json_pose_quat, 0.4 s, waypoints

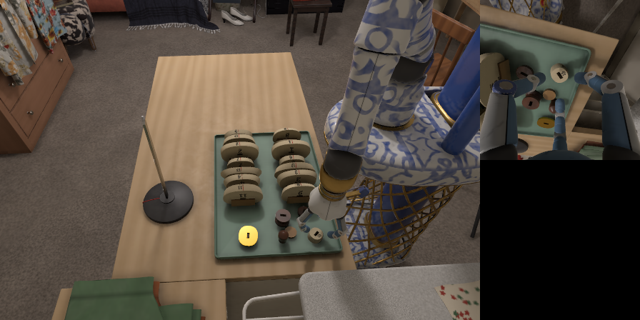R 292 277 70, 0 0 -100, 32 95 0, 53, tips 0 -35 147, 30 17 147, -30 17 147. Base. Camera 524 681 803, -4 -66 -75, -100 7 0
{"arm": {"position": [0.292, 0.277, 0.070], "rotation": [0.001, -0.164, -0.986, 0.001], "gripper": 0.053, "thumb": [0.000, -0.035, 0.147], "index": [0.030, 0.017, 0.147], "middle": [-0.030, 0.017, 0.147]}, "base": [0.000, 0.000, 0.000]}

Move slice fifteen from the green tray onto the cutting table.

{"arm": {"position": [0.292, 0.277, 0.023], "rotation": [0.001, -0.165, -0.986, 0.001], "index": [0.030, 0.018, 0.147]}}
